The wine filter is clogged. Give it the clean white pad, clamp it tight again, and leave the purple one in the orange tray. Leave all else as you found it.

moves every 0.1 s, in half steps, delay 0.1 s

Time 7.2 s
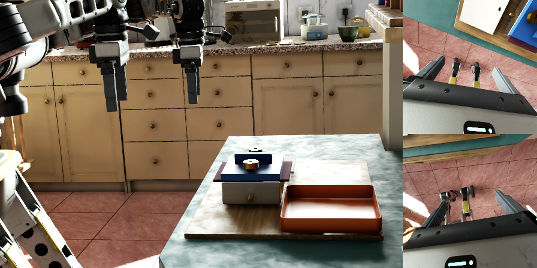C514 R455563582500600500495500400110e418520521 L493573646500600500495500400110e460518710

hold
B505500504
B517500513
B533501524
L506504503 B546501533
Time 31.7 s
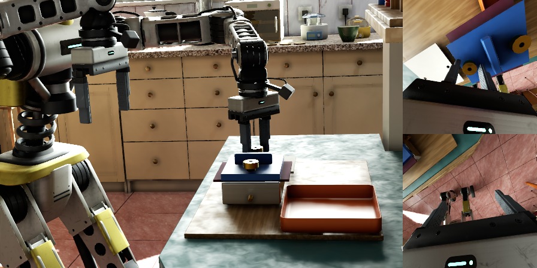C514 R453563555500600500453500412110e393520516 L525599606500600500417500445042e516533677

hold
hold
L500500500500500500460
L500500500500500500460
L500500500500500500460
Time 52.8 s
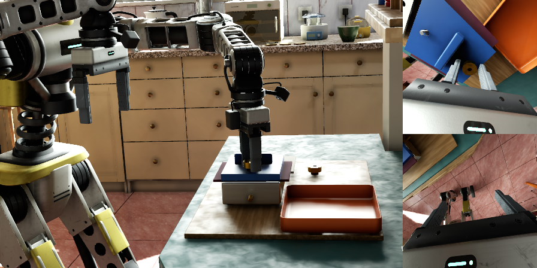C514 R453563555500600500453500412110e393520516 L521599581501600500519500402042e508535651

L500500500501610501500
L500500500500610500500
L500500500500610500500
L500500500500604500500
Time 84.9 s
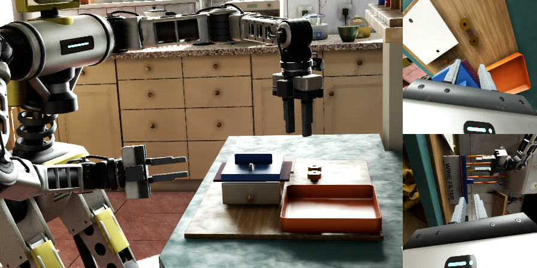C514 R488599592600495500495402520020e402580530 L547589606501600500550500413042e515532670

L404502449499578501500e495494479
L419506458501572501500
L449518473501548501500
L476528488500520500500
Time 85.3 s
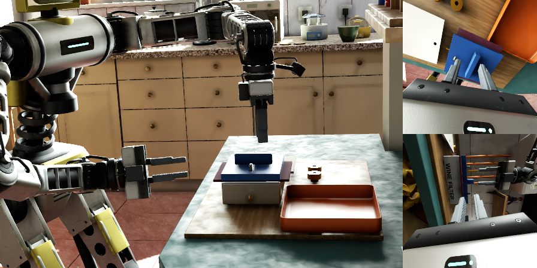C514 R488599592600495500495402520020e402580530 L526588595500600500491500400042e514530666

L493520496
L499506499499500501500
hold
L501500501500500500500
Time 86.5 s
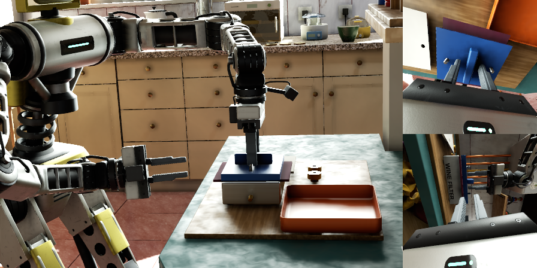C514 R488599592600495500495402520020e402580530 L523600594500600500482500402042e513536665

L500500500500500500460
L500500500500500500460
L500500500500500500462
hold
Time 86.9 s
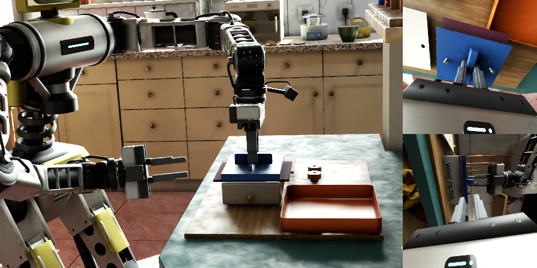C514 R488599592600495500495402520020e402580530 L523600594500600500482500402015e513536665

L500498500
L500484500
L500468500
L501458499
L500454500
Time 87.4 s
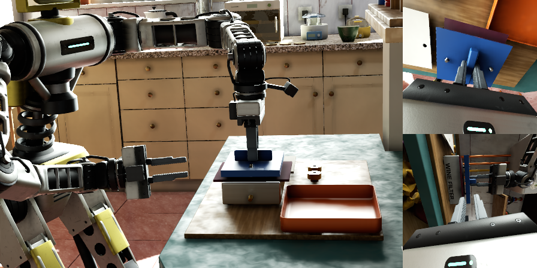C514 R488599592600495500495402520020e402580530 L523597594500600500482500402015e513534665

L503444500
R501502501 L509438503
R514506508507506501500 L536444512
R530512515514512503500 L564456520
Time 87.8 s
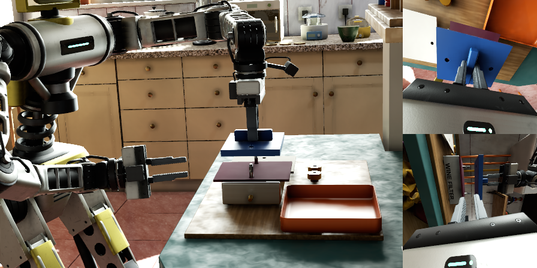C514 R488600592600495500495402520020e403580530 L524585594500600500482500402015e513529665

R543518522520518502500 L577472524
R548522522521520504500 L573482523
R541518520520516505500e539528549 L557490519
R530512515516512504500 L537492513
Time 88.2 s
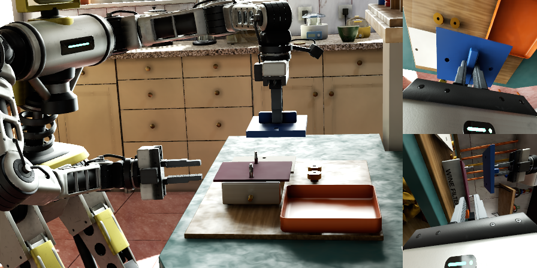C514 R496603596599498488498400507020e410588540 L539579598500600500482500402015e513527666

R516508507 L517496505
R504504501503502500500
L500498500
hold
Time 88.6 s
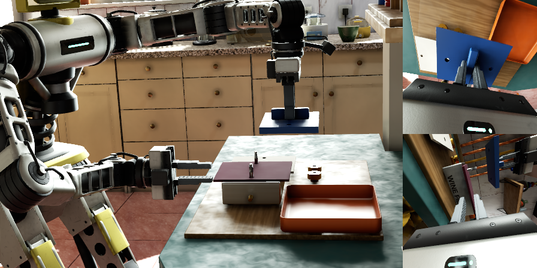C514 R501605598598500482500400500020e414590545 L544578600500600500482500402015e513527665

R500500500
R513500498
R527500495
R531498494
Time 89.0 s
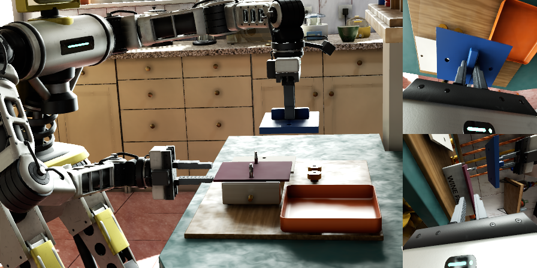C514 R503605597598500482500400500020e415590545 L544578600500600500482500402015e513527665

R527498495
R517498497
hold
hold
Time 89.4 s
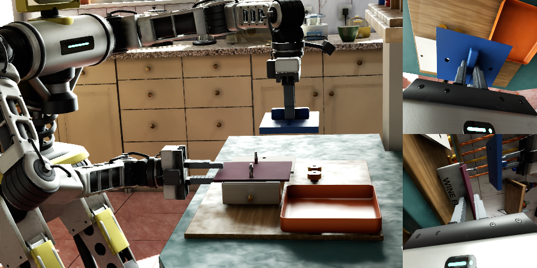C514 R507605596598500482500400500020e417590546 L544578600500600500482500402015e513526665

R499500501500500500480
hold
hold
hold
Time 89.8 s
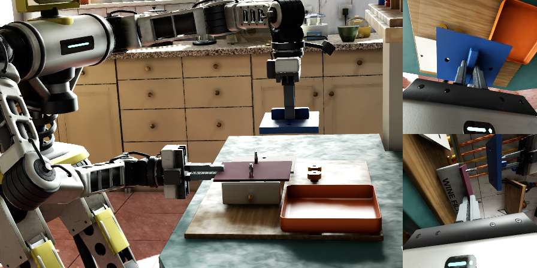C514 R507605597598500482500400500004e417590546 L544578600500600500482500402015e513526665

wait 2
R500486500
R500470500
R500460500
R499458499e510486490
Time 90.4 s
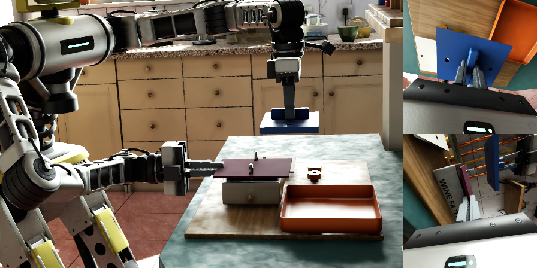C514 R507602597598500482500400500004e417589545 L544578600500600500482500402015e513527665

R503452494
R508450483
R520464450499500501500
R533482420500500506500
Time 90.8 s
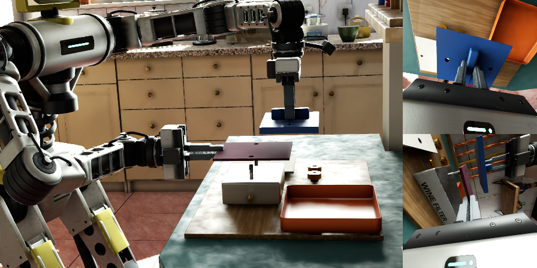C514 R508592595598500482500400500004e419585542 L544578600500600500482500402015e513527665

R539492407500500506500
R544496406500502506500e487454456
R551502410503502508500e495456465 L500498500
R561506417503500511500e507460476
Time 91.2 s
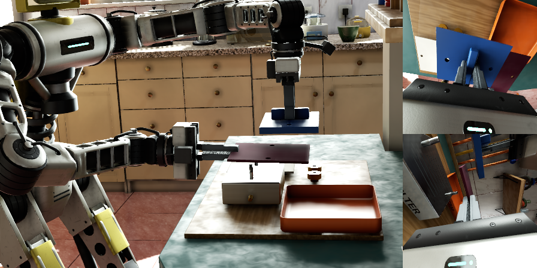C514 R516589576598504482504400500004e415576532 L544578600500600500482500402015e513526665

R574512432503500520500e528460488
R583516449505500527500e550458501
R581518465503500528500
R570522476503500525500
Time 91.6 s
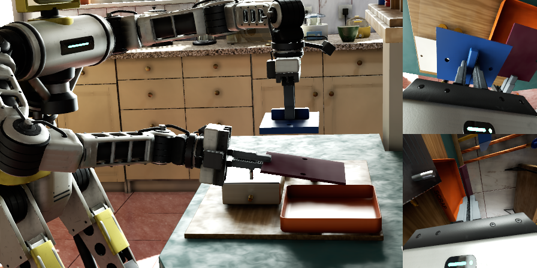C514 R532592560597519482518402496004e421567529 L544578600500600500482500402015e513527665

R548530488503500520500
R525538494502500513500
R510540498502500510500
R504536501502500510500
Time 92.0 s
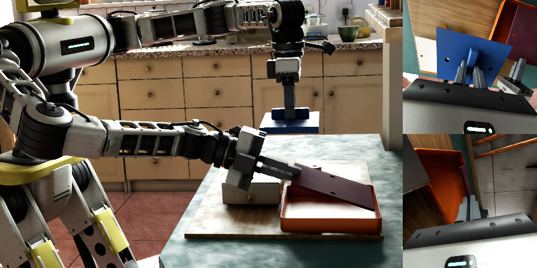C514 R543598556593533483533406494004e430563533 L544578600500600500482500402015e513527665

R503522503
R500508500
hold
hold
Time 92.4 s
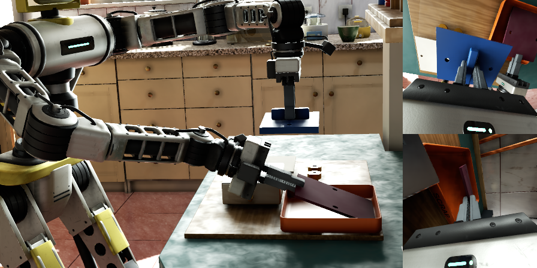C514 R544603556591537483536407493004e431564534 L544578600500600500482500402015e513527665

R500504500503500517520
R503506500505500532523
R501510501505500538500
R494516503506500539503
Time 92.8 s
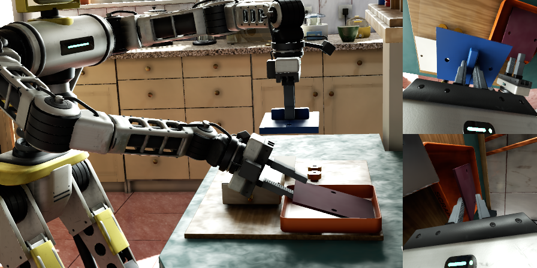C514 R544604556586548484547412491027e434559534 L544578600500600500482500402015e513527665

R492520500506500539500
R490516502508500535500
R483498503505500524500e513466504
R476482505503500511500e500470492
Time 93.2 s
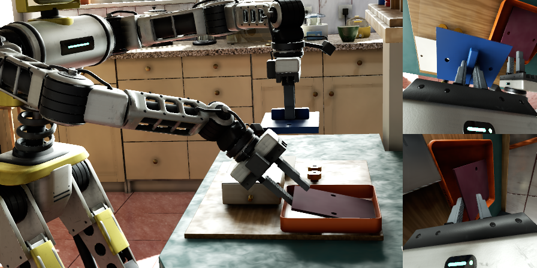C514 R543608556570570487569429487030e440549536 L544578600500600500482500402015e513527665

R473474505e488478483
R475476506e486488483
R486482503
hold
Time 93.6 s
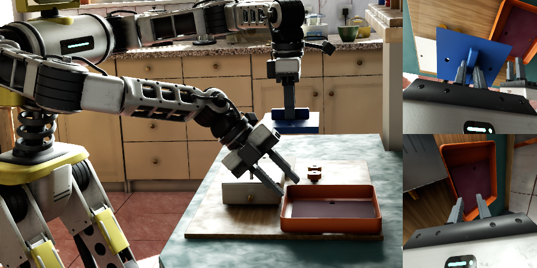C514 R537603557566574488573433487030e438544533 L544578600500600500482500402015e513527665

hold
hold
R480496503499500496500
R459492508497500492500
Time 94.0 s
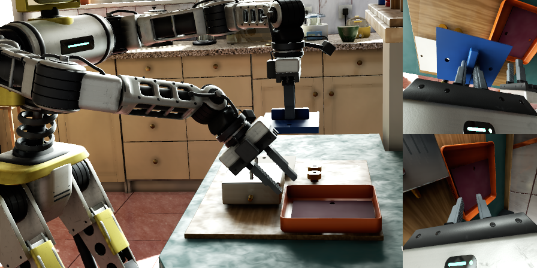C514 R536602558566574488572432487030e438544533 L544578600500600500482500402015e513526665

R437488514498500484500
R418484518498500479500
R408480520495500476500
R407478524494500475500
